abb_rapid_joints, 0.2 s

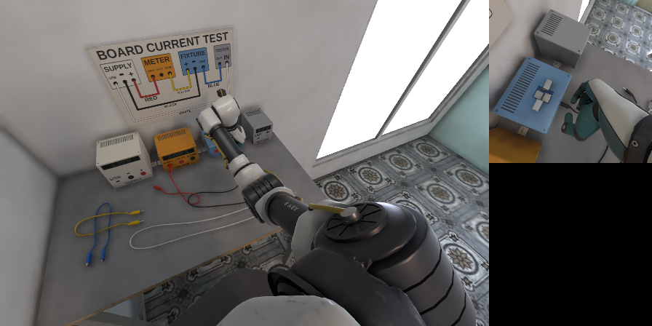R joints 37 15 67 -1 -93 108, 584 -403 94, 42 32 -85, -26 -85 -45, 11, tips 17 29 107, 17 66 108, 6 44 74, -10 40 66, -22 39 60. Torso joints 435. Base. Head -40 49. Camera 54 -55 685, 50 -42 -75, -64 -77 0
MoveAbsJ [37.3,15.3,67.1,-1.4,-92.7,108.3], vmax, fine, tool0;
g_MoveTo 10.8;
Set_thumb [17.2,28.9,106.6];
Set_index [17.4,65.6,107.8];
Set_middle [6.4,43.8,74.0];
Set_ring [-9.9,40.3,65.7];
Set_little [-21.6,38.8,59.7];
Set_torso [434.6];
Set_base [0.0,0.0,0.0];
Set_head [-40.0,48.6];

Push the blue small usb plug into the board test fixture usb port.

MoveAbsJ [34.3,16.2,76.0,-0.3,-98.8,108.7], vmax, fine, tool0;
g_MoveTo 10.9;
Set_thumb [17.3,28.8,106.6];
Set_index [17.4,65.3,107.4];
Set_middle [6.4,43.8,73.8];
Set_ring [-9.9,39.9,65.2];
Set_little [-21.4,38.8,59.8];
Set_base [0.1,0.0,0.0];
